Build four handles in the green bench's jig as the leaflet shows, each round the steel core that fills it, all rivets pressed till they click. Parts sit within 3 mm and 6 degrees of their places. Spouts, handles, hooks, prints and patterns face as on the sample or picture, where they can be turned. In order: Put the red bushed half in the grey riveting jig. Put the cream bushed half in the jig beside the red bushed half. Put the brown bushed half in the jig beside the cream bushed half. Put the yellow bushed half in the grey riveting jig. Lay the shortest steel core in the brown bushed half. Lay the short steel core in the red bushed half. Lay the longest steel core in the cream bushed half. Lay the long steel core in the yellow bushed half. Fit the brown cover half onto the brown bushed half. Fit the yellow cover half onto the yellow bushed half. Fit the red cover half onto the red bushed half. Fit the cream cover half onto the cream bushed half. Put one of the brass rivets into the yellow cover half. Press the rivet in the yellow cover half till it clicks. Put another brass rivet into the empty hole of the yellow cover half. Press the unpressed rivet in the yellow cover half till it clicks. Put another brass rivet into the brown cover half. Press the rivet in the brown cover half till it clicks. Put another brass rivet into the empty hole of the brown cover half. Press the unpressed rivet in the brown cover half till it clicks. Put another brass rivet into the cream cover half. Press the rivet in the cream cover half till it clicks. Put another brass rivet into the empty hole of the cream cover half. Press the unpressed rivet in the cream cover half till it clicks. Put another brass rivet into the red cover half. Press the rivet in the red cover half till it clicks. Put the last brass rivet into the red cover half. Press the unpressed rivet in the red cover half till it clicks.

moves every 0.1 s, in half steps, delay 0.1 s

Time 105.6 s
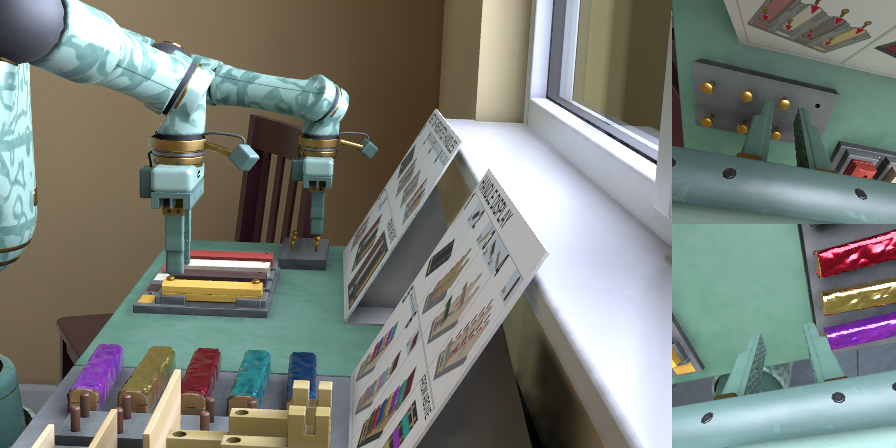C512 R452584586500600499498499400039e421507525 L495599717500600499498499400022e427535740

hold
L499508499
L497518497
L497524497
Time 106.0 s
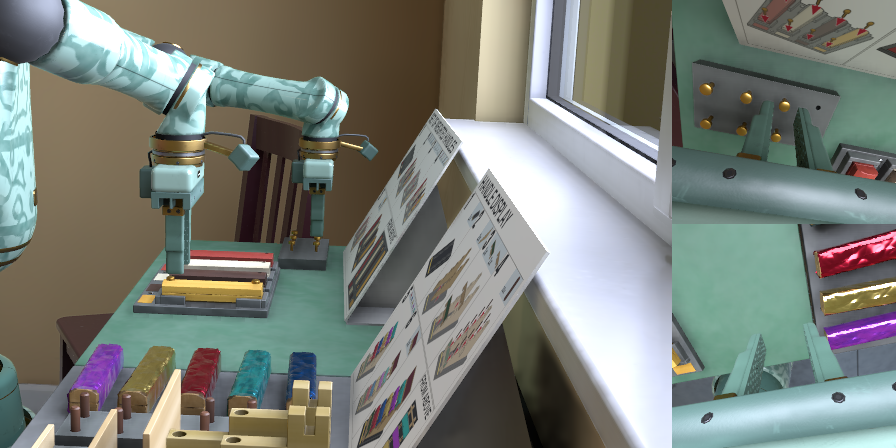C512 R452584586500600499498499400039e421507525 L495601717500600500498500400022e427535740

L499522499
L499512501
hold
hold
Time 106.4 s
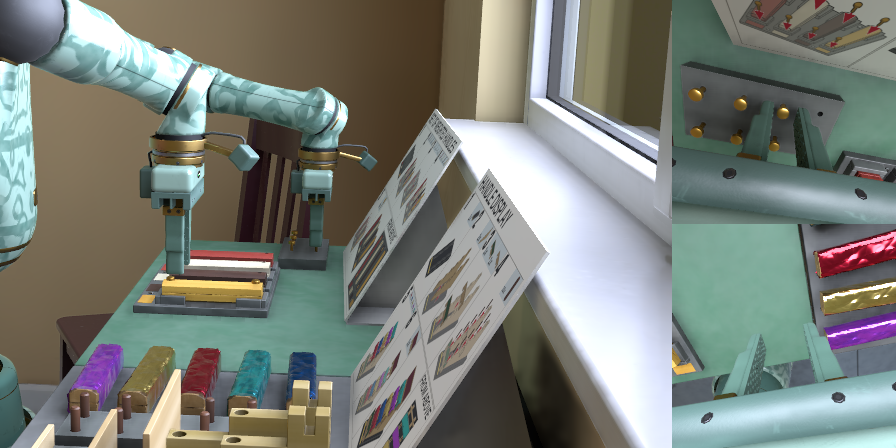C512 R453584586500600499498499400039e421507525 L495604716500600500497500400022e426537738

L500500500500500500478
hold
hold
hold
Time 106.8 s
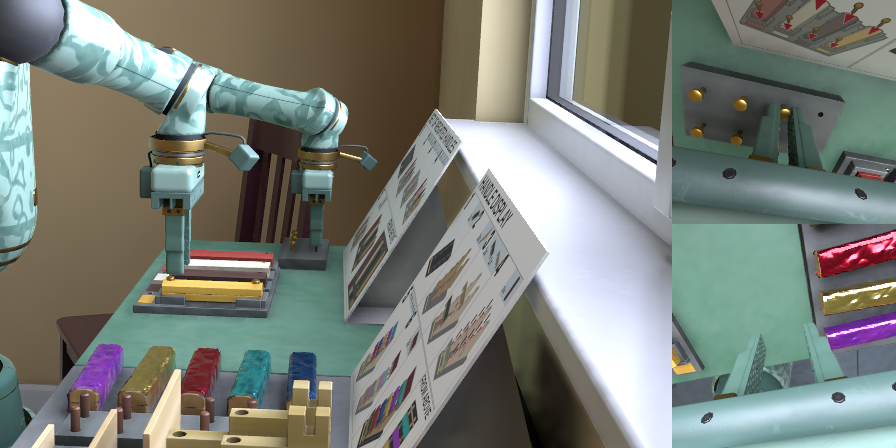C512 R453584586500600499498499400039e421507525 L495605716500600500497500400009e426537738

L500496500
L500486500
L499472499
L497454497
L492442491
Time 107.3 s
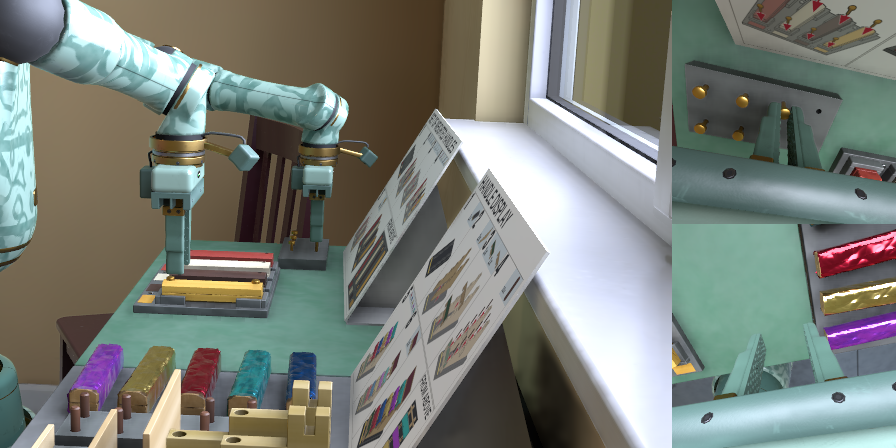C512 R453584586500600499498499400039e421507525 L495602716500600500497500400009e427536739

L473444470
L454456447
L439476429
L432492419e496500510
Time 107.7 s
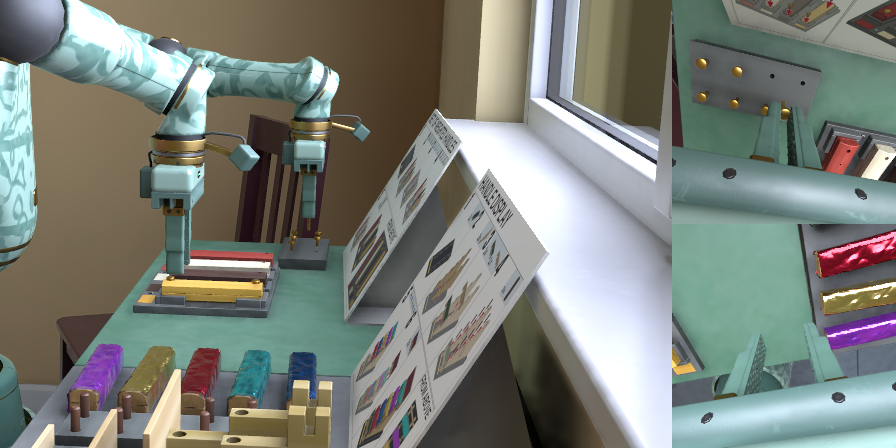C512 R453584586500600499498499400039e421507525 L490591710501600500498500400009e425533745

L429500416
L427500414
L427500414
L427500414
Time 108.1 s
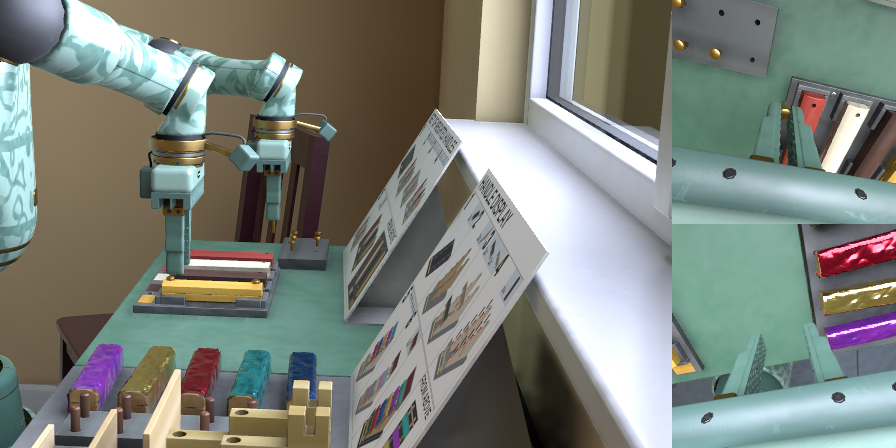C512 R453584586500600499498499400039e421507525 L475589693501600500497500400009e425533746

L429500413
L429500413
L427500414
L429502416
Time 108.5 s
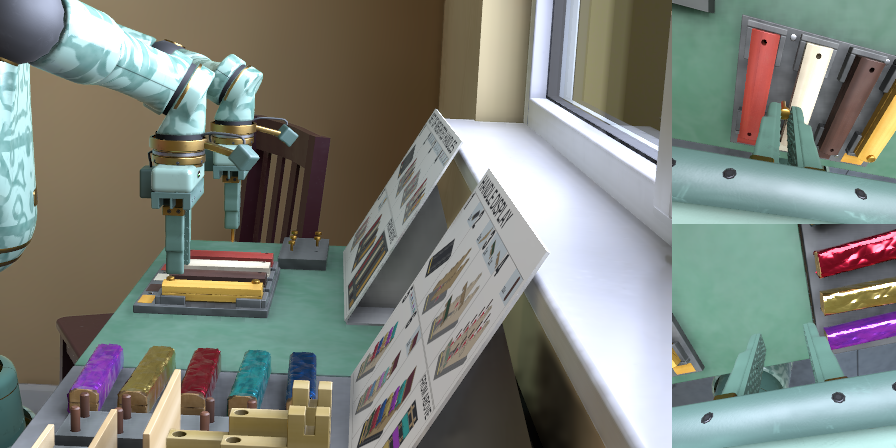C512 R452584586500600499498499400039e421507525 L462590677500600500498500400009e427534740

L434506422e510514451
L444510434
L462516456
L479518476
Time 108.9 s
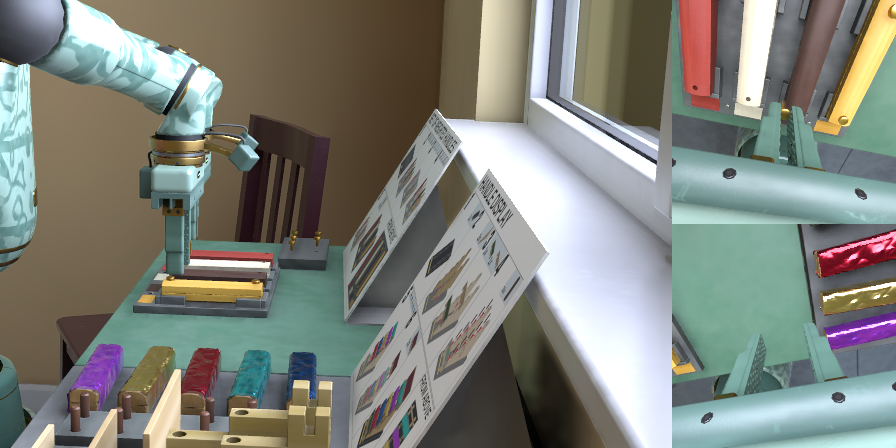C512 R452584586500600499498499400039e421507525 L446591659500600500498500400009e430536729

L490512490
hold
hold
hold
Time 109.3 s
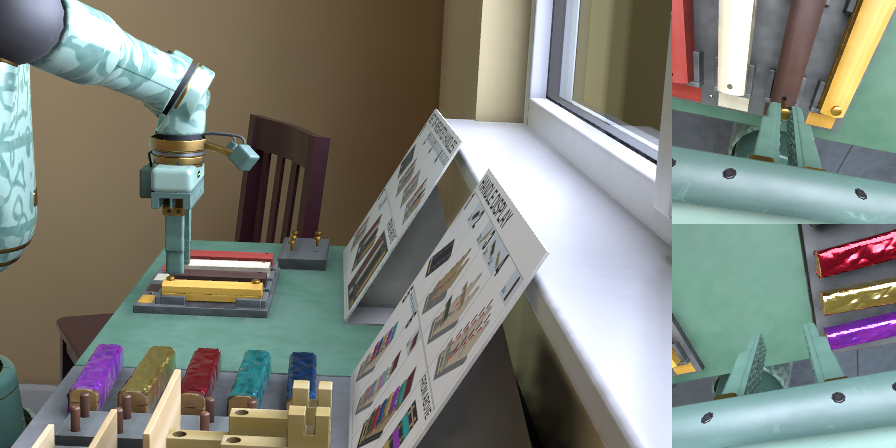C512 R452584586500600499498499400039e421507525 L444594655500600500497500400009e430538726

hold
hold
L501500501
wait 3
L497504500499500499500
L496510499
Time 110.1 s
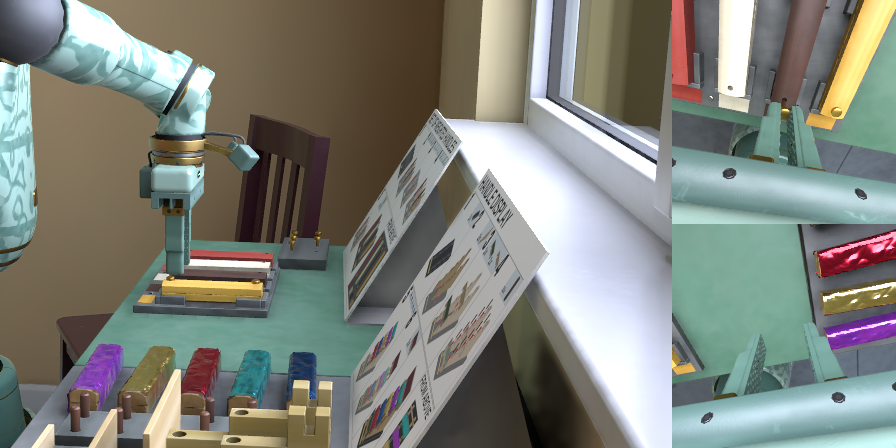C512 R452584586500600499498499400039e421507525 L444594655500600500497500400009e430538727

L496514499
L499516499
L500520500
L500524500
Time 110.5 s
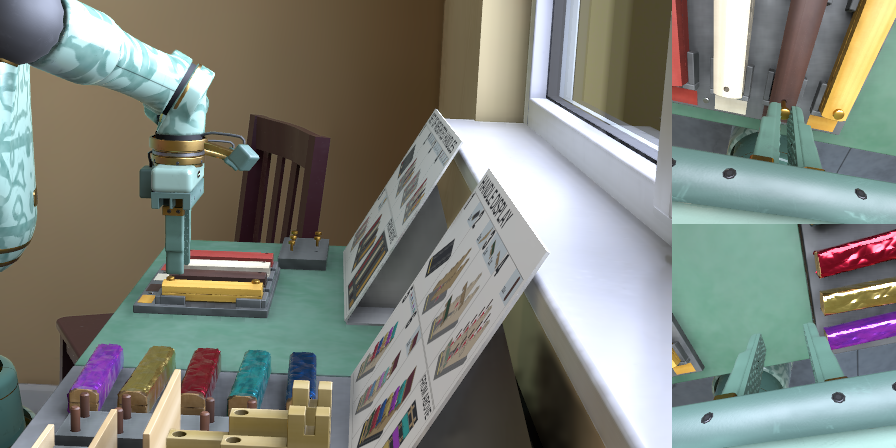C512 R452584586500600499498499400039e421507525 L443596655500600499497499400009e429540727

L499522501
L497516500
L500508500
L500504500
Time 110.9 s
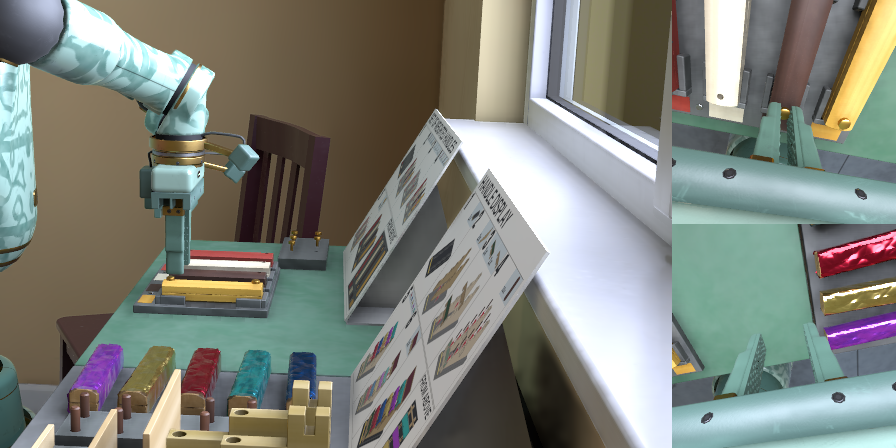C512 R452584586500600499498499400039e421507525 L443601655500600499497499400009e427543726

hold
hold
L499502501500500500510
hold
hold
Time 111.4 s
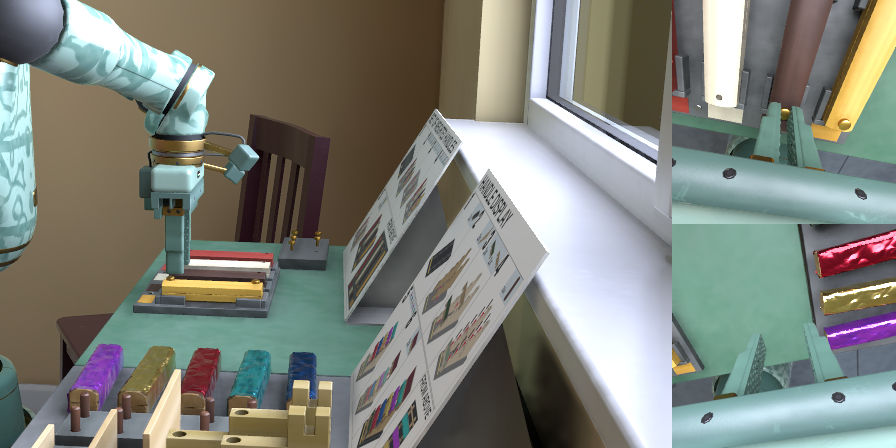C512 R452584586500600499498499400039e421507525 L443601655500600499497499400011e427543726

L500500500
L500496500
L500490500
L500486503
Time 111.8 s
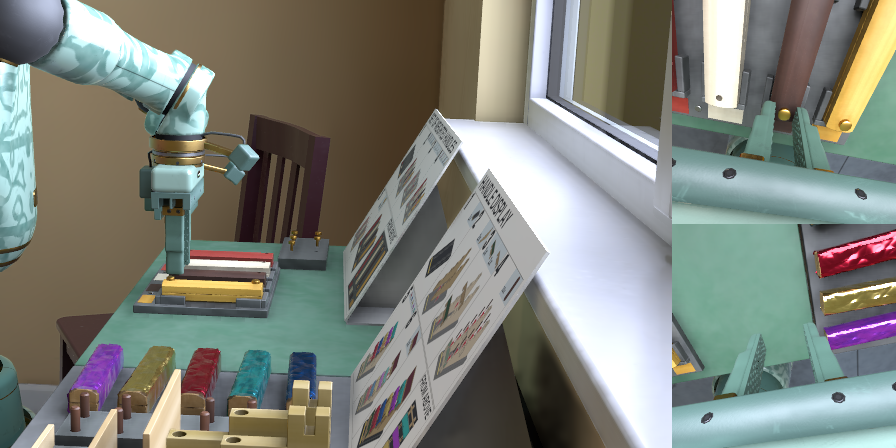C512 R452584586500600499498499400039e421507525 L444601655500600499497499400019e427543726

L500488511
L498494516
L500502517
L500510514
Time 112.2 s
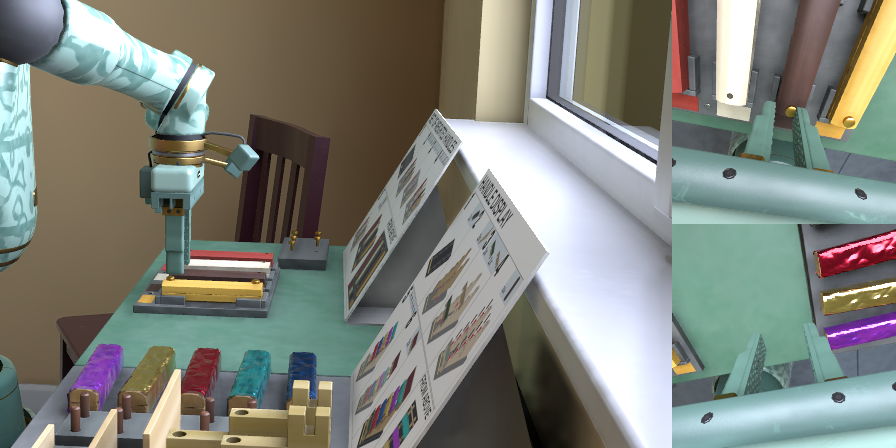C512 R452584586500600499498499400039e421507525 L444599657501600499497499400019e427541728

L500516506
L499522501
L497528503
L499530504
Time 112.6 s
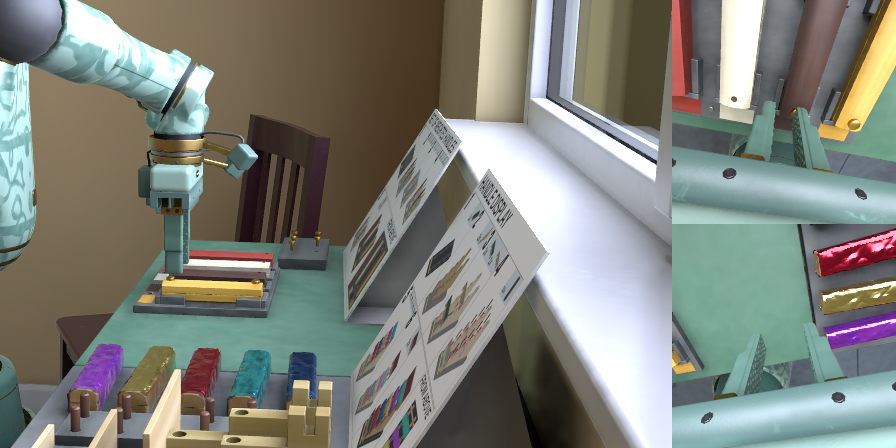C512 R452584586500600499498499400039e421507525 L444600658501600498497498400018e427542730

L499530504
hold
hold
L499512504
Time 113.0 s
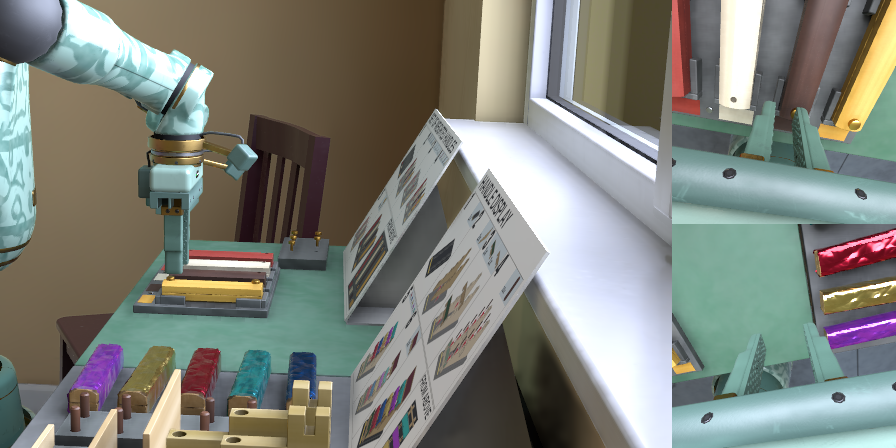C512 R452584586500600499498499400039e421507525 L444600658501600497497497400018e426542730

L499498504e500500497
L499488501
L500480503
L508482514
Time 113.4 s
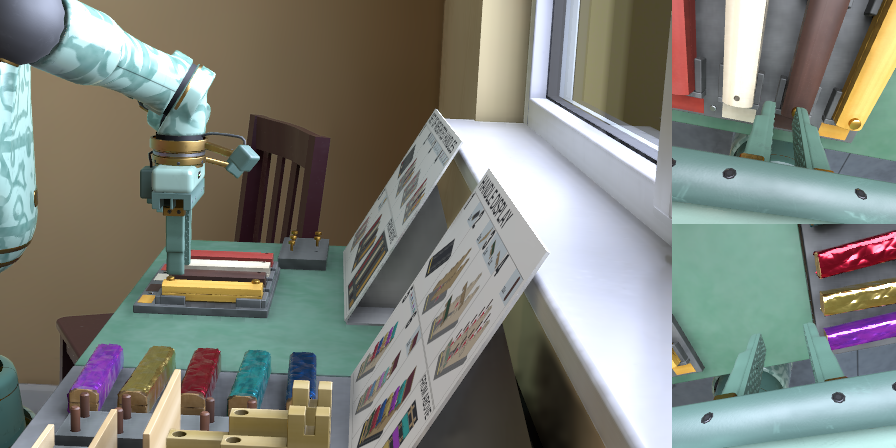C512 R453584586500600499498499400039e421507525 L444599659500600499497499400019e427542730

L521490530
L536496551
L547498568500500500503
L553500580
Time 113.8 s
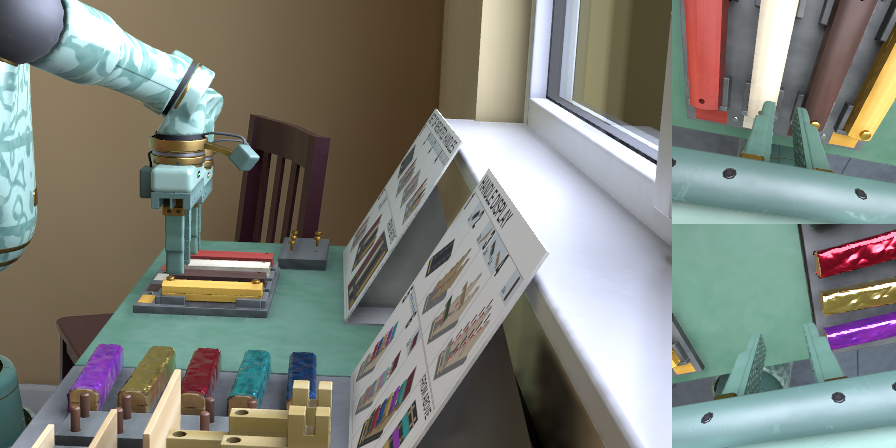C512 R453584586500600499498499400039e421507525 L448597665500600499497499400019e426540735

L557500584
L560500587
L560500587e483496537
L560500587e484498530
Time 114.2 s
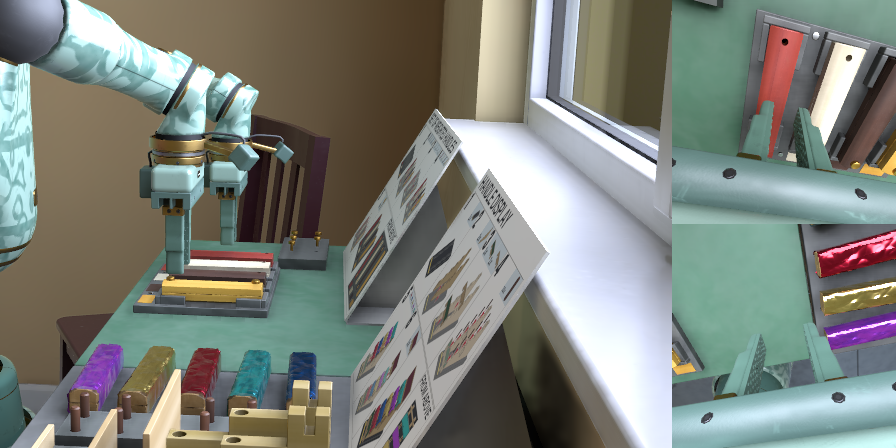C512 R452584586500600499498499400039e421507525 L462597685500600499497499400022e423538745

L558500588503500500500e490496524
L558500588
L560500587
L556502580
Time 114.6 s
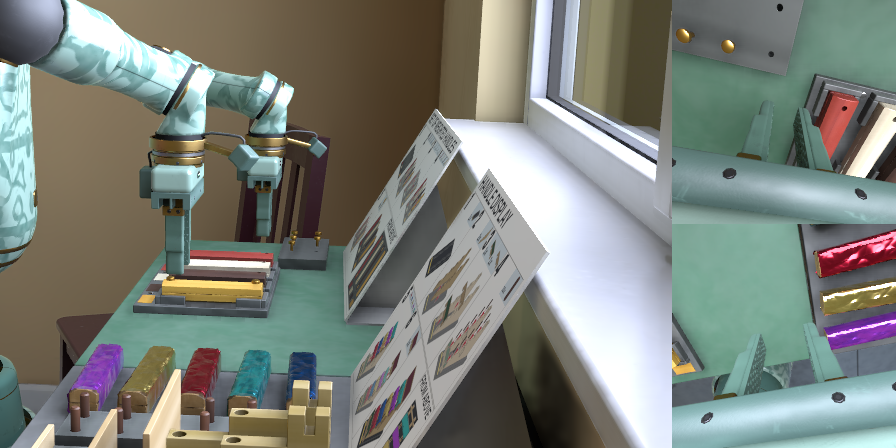C512 R453584586500600499498499400039e421507525 L475597704500600499497499400022e420537751

L546506567
L532510547
L518510527
L507506510
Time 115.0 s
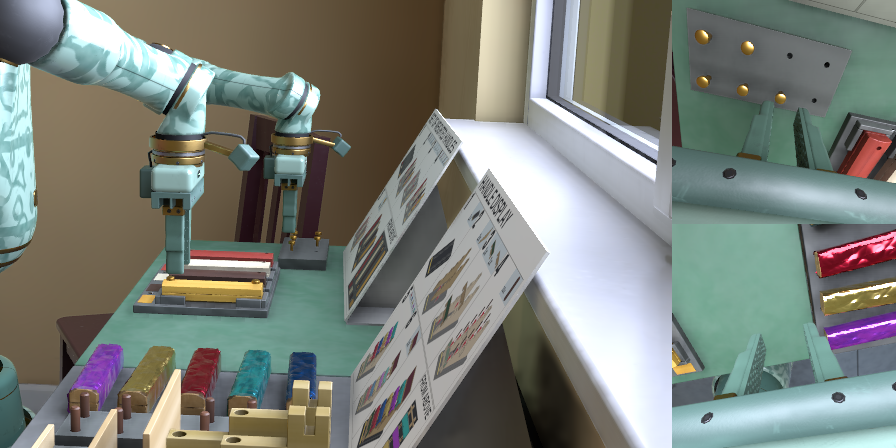C512 R453584586500600499498499400039e421507525 L484599716500600499497499400022e420536751

hold
L500500500
hold
L499502499
L499508499500498500500
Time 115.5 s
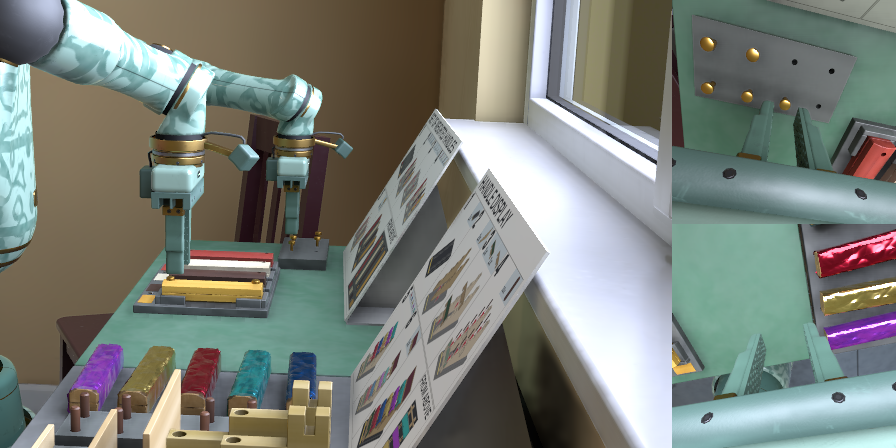C512 R452584586500600499498499400039e421507525 L484599717500600500497500400022e420536751

L500518500
L500522500
L500522497
hold
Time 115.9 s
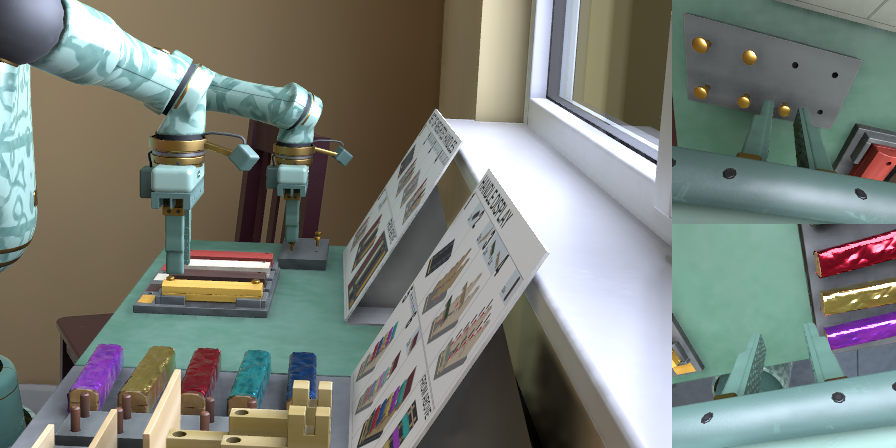C512 R453584586500600499498499400039e421507525 L485603717500600500498500400022e420538750

L500504500
hold
L497500500500500500478
L499498499
hold
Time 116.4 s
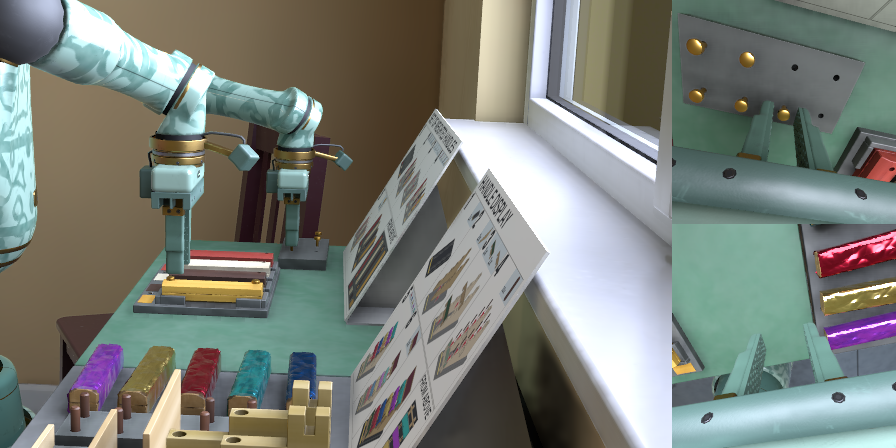C512 R453584586500600499498499400039e421507525 L485605717500600500498500400020e420539749

L500498500
L499492501
L499482501
L499466499
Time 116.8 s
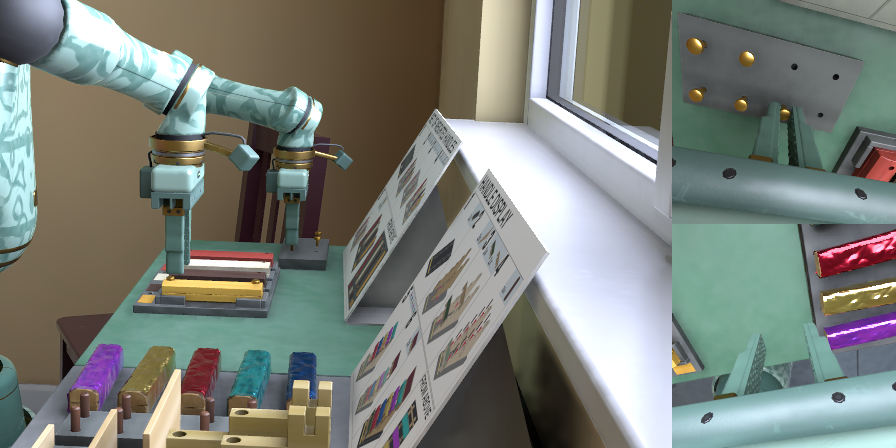C512 R453584586500600499498499400039e421507525 L485604717500600500498500400010e420538750

L499448496
L496442479
L492448455
L488464428
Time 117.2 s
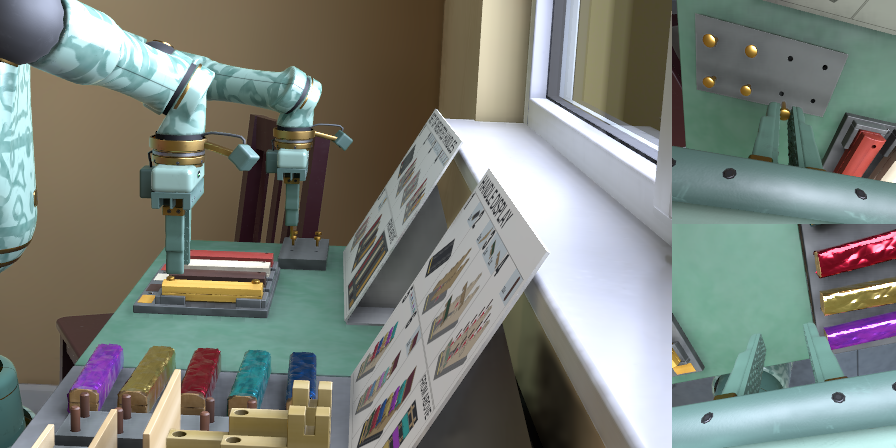C512 R452584586500600499498499400039e421507525 L484594715501600500498500400010e421534752

L487482409
L484494401
L483498397
L483498397
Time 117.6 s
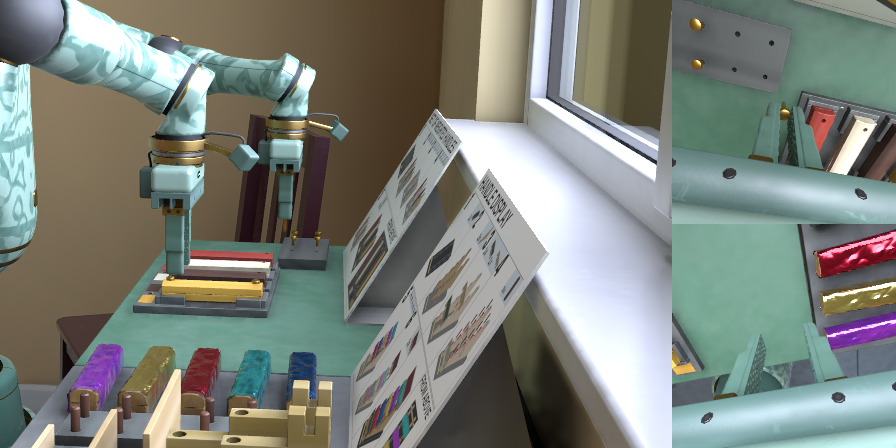C512 R453584586500600499498499400039e421507525 L481590697500600500498500400010e426532744

L483498397
L483500397
L483500397
L484504404
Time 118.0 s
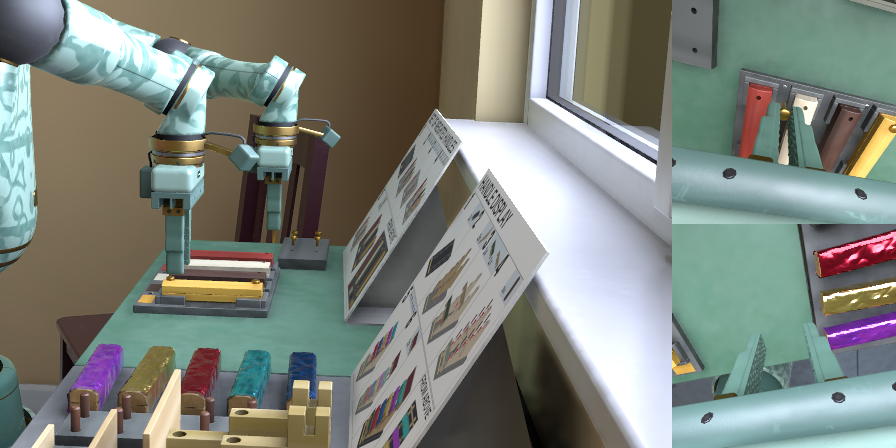C512 R453584586500600499498499400039e421507525 L478590675500600500498500400010e431532730

L485508414
L488514433
L492516460
L496514484
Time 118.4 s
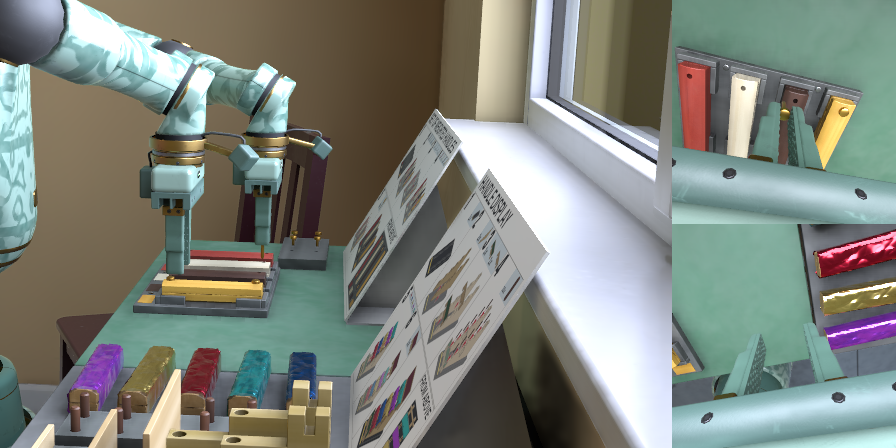C512 R453584586500600499498499400039e421507525 L475592657500600500498500400010e433533716

L499508496
hold
hold
hold
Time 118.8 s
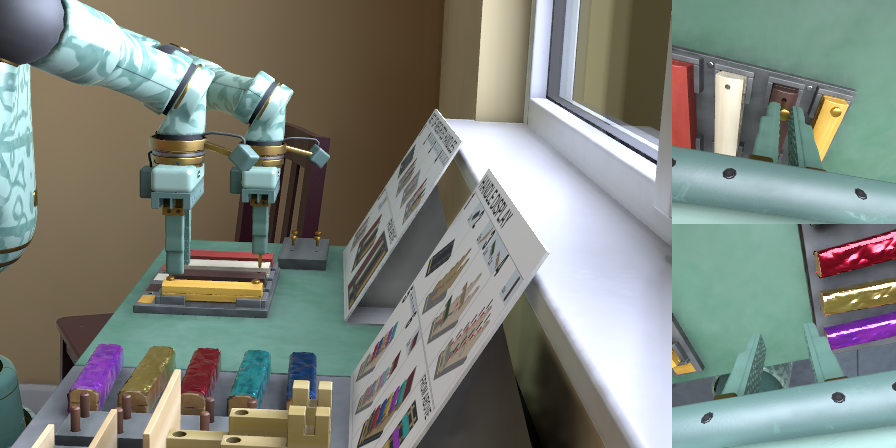C512 R453584586500600499498499400039e421507525 L474594654500600500498500400010e433534714

L499502501499502499500
L497508500
L497514500
L500518500
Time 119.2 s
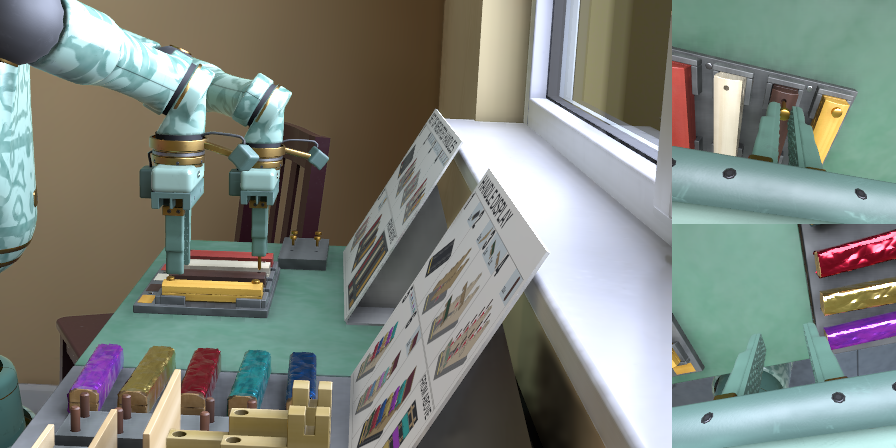C512 R452584586500600499498499400039e421507525 L474595654501600499497499400010e432535714

L500522500
L500522500
L500520500
L499516499
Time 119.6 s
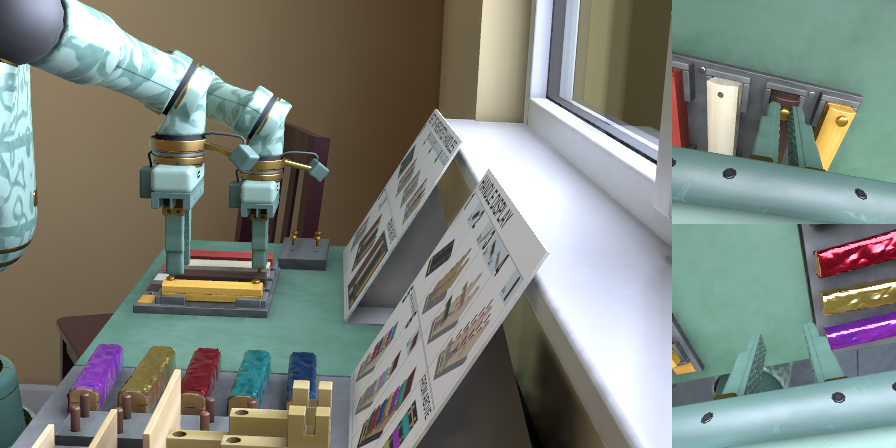C512 R452584586500600499498499400039e421507525 L474600654500600499497499400010e431537713

hold
L500502500
hold
hold
L499500501500500500510
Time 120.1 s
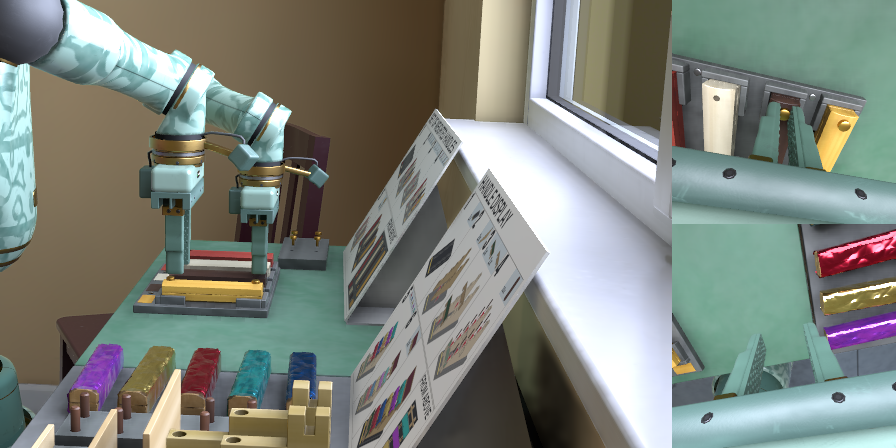C512 R452584586500600499498499400039e421507525 L474601654500600499497499400010e431538713

L499500501500500500509
hold
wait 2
L500492500
L500488500
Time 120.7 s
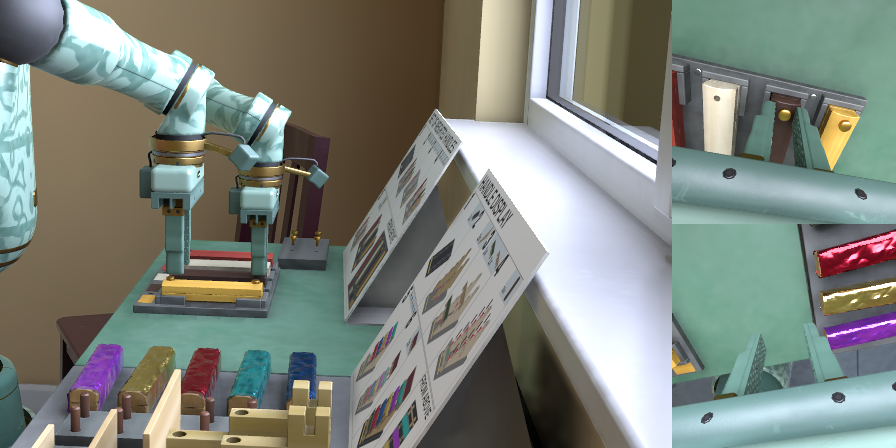C512 R452584586500600499498499400039e421507525 L474601654500600499497499400019e431538713

L499486507
L500490514
L500498517
L498508516
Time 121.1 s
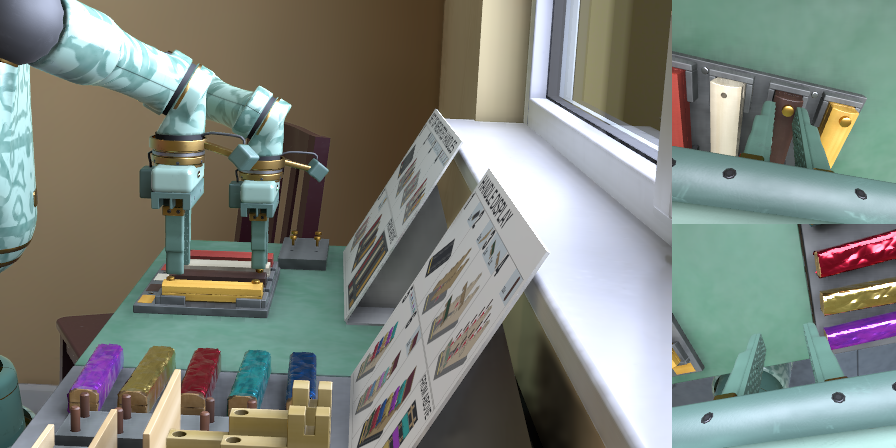C512 R452584586500600499498499400039e421507525 L474599656501600499497499400019e431537715

L498516510
L499520504
L500524503
L499530504
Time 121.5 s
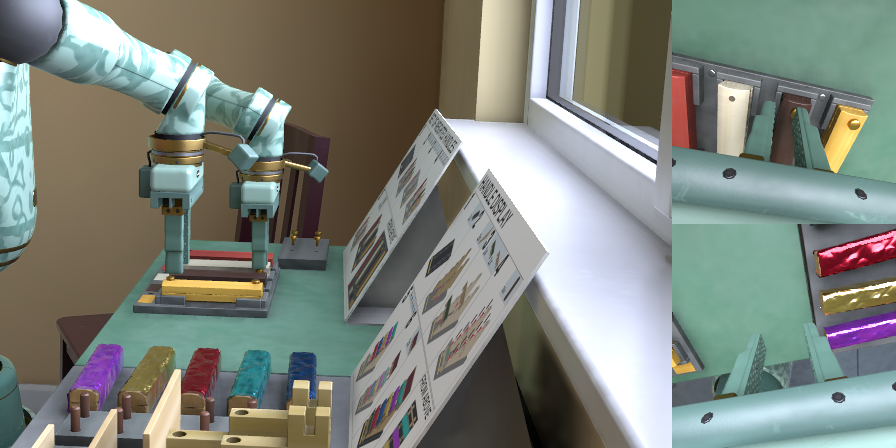C512 R452584586500600499498499400039e421507525 L474600657501600498497498400019e431538716

hold
L500530506
hold
hold
L500536506
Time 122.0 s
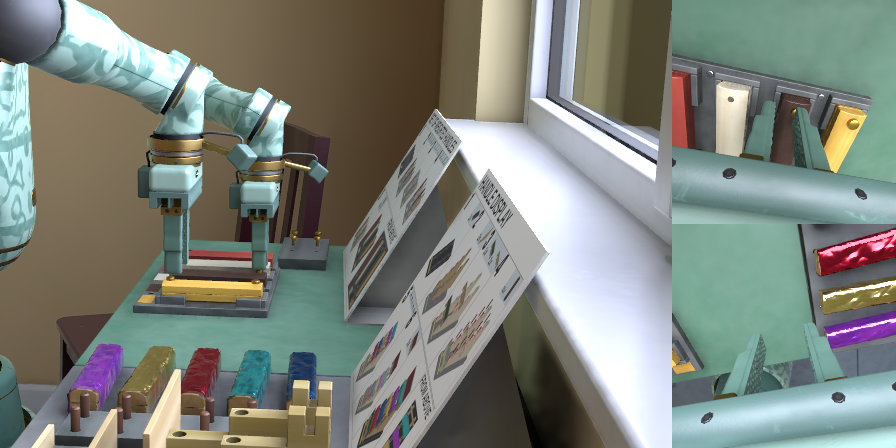C512 R452584586500600499498499400039e421507525 L474600657501600497497497400019e431538716

L500540506
L500540506
hold
hold
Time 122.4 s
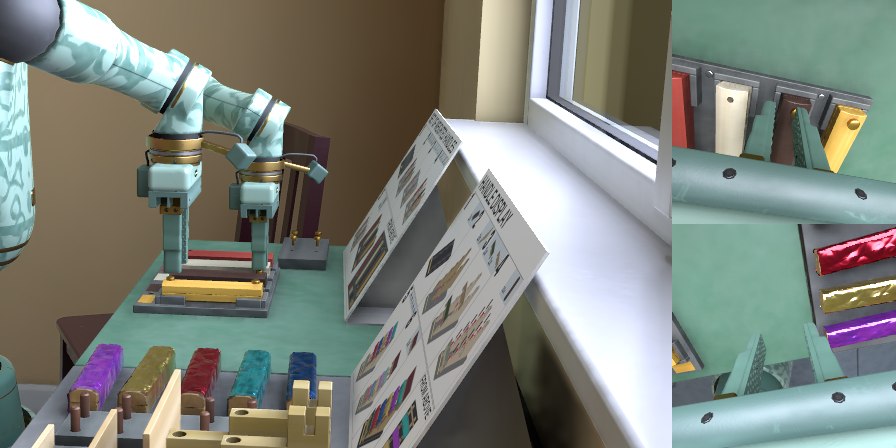C512 R452584586500600499498499400039e421507525 L474600657501600497497497400019e431538716

L500518506
L500498506
L500486503
L500480506
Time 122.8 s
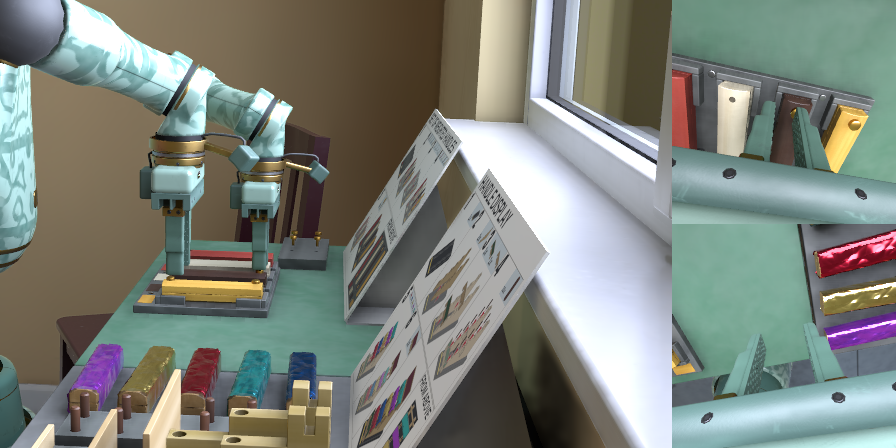C512 R453584586500600499498499400039e421507525 L475600658500600498497498400019e431538717

L503482517
L510490535501500501503
L519496560
L525498582
